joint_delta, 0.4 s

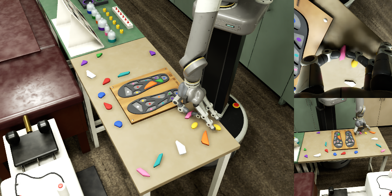R joints -14 47 -5 121 29 16 -116, 485 85 8, 0 6 -100, 0 100 6, 12, tips 0 -19 158, 30 114 166, 0 17 160, -30 117 164. Torso joints 818. Base. Camera 1303 375 986, -59 -37 -72, -52 85 -1

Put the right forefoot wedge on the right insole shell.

R493482491508492514505488t500503499i500502498m500496498r500498502 B500500500
